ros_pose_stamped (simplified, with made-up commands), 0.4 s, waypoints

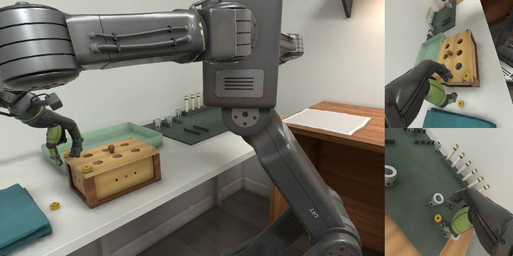R 49 -734 840, 0 0 -100, 98 -20 0, 35, tips 15 22 124, 24 72 125, 6 72 125, -10 40 66, -21 40 59. L 441 199 909, 0 -1 -100, 13 99 -1, 36, tips 15 -21 124, 24 -73 125, 6 -72 125, -10 -40 66, -21 -40 59. Base. Camera -26 768 1192, 22 -92 -31, -97 -22 -3
right_pose: {position: {x: 0.0494, y: -0.7341, z: 0.8396}, orientation: {x: -0.776, y: -0.631, z: 0.001, w: 0.001}}
right_gripper: {position: 0.0352}
right_thumb: {thumb_x: 0.0152, thumb_y: 0.0219, thumb_z: 0.1237}
right_index: {index_x: 0.0236, index_y: 0.0720, index_z: 0.1251}
right_middle: {middle_x: 0.0063, middle_y: 0.0723, middle_z: 0.1247}
right_ring: {ring_x: -0.0100, ring_y: 0.0403, ring_z: 0.0660}
right_little: {little_x: -0.0212, little_y: 0.0395, little_z: 0.0592}
left_pose: {position: {x: 0.4412, y: 0.1986, z: 0.9088}, orientation: {x: 0.063, y: 0.998, z: -0.005, w: 0.000}}
left_gripper: {position: 0.0362}
left_thumb: {thumb_x: 0.0148, thumb_y: -0.0212, thumb_z: 0.1240}
left_index: {index_x: 0.0237, index_y: -0.0726, index_z: 0.1251}
left_middle: {middle_x: 0.0062, middle_y: -0.0723, middle_z: 0.1254}
left_ring: {ring_x: -0.0102, ring_y: -0.0400, ring_z: 0.0663}
left_little: {little_x: -0.0214, little_y: -0.0396, little_z: 0.0590}
base: {forward: 0.0000, left: 0.0000, turn_left: 0.000}

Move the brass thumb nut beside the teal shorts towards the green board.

right_pose: {position: {x: 0.0494, y: -0.7340, z: 0.8398}, orientation: {x: -0.776, y: -0.631, z: 0.000, w: 0.001}}
right_thumb: {thumb_x: 0.0153, thumb_y: 0.0218, thumb_z: 0.1238}
right_index: {index_x: 0.0237, index_y: 0.0717, index_z: 0.1251}
right_ring: {ring_x: -0.0101, ring_y: 0.0404, ring_z: 0.0656}
right_little: {little_x: -0.0209, little_y: 0.0395, little_z: 0.0592}
left_pose: {position: {x: 0.4865, y: 0.2127, z: 0.8745}, orientation: {x: -0.180, y: 0.984, z: -0.004, w: 0.000}}
left_thumb: {thumb_x: 0.0149, thumb_y: -0.0210, thumb_z: 0.1240}
left_index: {index_x: 0.0237, index_y: -0.0728, index_z: 0.1252}
left_middle: {middle_x: 0.0061, middle_y: -0.0724, middle_z: 0.1254}
left_ring: {ring_x: -0.0102, ring_y: -0.0400, ring_z: 0.0657}
left_little: {little_x: -0.0212, little_y: -0.0391, little_z: 0.0595}
base: {forward: 0.0000, left: -0.0001, turn_left: 0.000}
